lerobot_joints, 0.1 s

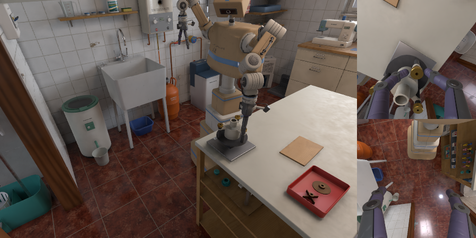R joints 147 0 -108 82 -84 58 75, 337 -83 387, 0 0 -100, 0 100 0, 126, tips 0 -74 146, 0 74 147. L joints -43 130 -4 71 -43 42 -30, 353 631 147, 1 0 -100, 72 69 0, 33, tips 0 25 146, 0 -24 147. Torso joints 517. Base. Camera 898 1208 702, -30 -78 -55, -92 39 -5
{"right_j1.pos": 147.2, "right_j2.pos": -0.2, "right_j3.pos": -108.5, "right_j4.pos": 81.5, "right_j5.pos": -84.2, "right_j6.pos": 58.0, "right_j7.pos": 74.9, "right_grip.pos": 100, "right_thumb_x.pos": 0.0, "right_thumb_y.pos": -74.4, "right_thumb_z.pos": 146.1, "right_index_x.pos": 0.0, "right_index_y.pos": 73.6, "right_index_z.pos": 146.7, "left_j1.pos": -42.7, "left_j2.pos": 129.8, "left_j3.pos": -3.6, "left_j4.pos": 71.2, "left_j5.pos": -43.0, "left_j6.pos": 41.9, "left_j7.pos": -30.4, "left_grip.pos": 26, "left_thumb_x.pos": 0.0, "left_thumb_y.pos": 25.0, "left_thumb_z.pos": 145.9, "left_index_x.pos": 0.0, "left_index_y.pos": -24.4, "left_index_z.pos": 146.7, "t1.pos": 517.3, "forward.pos": 0.0, "left.pos": 0.0, "turn_left.pos": 0.0}

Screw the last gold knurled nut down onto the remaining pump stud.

{"right_j1.pos": 147.2, "right_j2.pos": -0.2, "right_j3.pos": -108.5, "right_j4.pos": 81.5, "right_j5.pos": -84.2, "right_j6.pos": 58.0, "right_j7.pos": 74.9, "right_grip.pos": 100, "right_thumb_x.pos": 0.0, "right_thumb_y.pos": -74.4, "right_thumb_z.pos": 146.1, "right_index_x.pos": 0.0, "right_index_y.pos": 73.6, "right_index_z.pos": 146.8, "left_j1.pos": -44.2, "left_j2.pos": 127.4, "left_j3.pos": 2.9, "left_j4.pos": 68.9, "left_j5.pos": -50.6, "left_j6.pos": 39.7, "left_j7.pos": -7.0, "left_grip.pos": 26, "left_thumb_x.pos": 0.0, "left_thumb_y.pos": 24.5, "left_thumb_z.pos": 145.9, "left_index_x.pos": 0.0, "left_index_y.pos": -24.1, "left_index_z.pos": 146.6, "t1.pos": 517.3, "forward.pos": 0.1, "left.pos": 0.0, "turn_left.pos": 0.0}
